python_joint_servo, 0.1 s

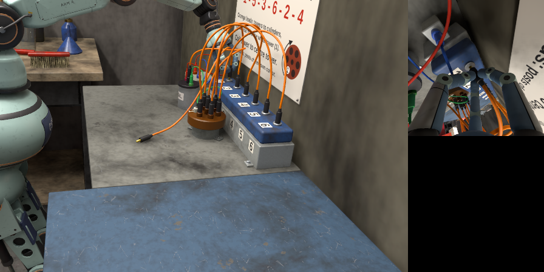R joints -21 65 37 -37 71 88, 730 126 158, 30 -48 -82, 46 -68 57, 9, tips 0 -9 144, 13 5 145, -13 5 145. Torso joints 322. Base. Camera 192 -1217 552, 30 86 -42, 95 -29 8
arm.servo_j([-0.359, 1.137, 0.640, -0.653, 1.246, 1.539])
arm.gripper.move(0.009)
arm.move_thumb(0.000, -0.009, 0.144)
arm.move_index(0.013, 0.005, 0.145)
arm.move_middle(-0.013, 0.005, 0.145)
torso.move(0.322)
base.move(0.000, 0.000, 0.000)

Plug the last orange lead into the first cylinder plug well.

arm.servo_j([-0.359, 1.139, 0.640, -0.652, 1.244, 1.539])
arm.gripper.move(0.000)
arm.move_thumb(0.000, -0.003, 0.140)
arm.move_index(-0.002, -0.001, 0.137)
arm.move_middle(0.002, -0.001, 0.137)
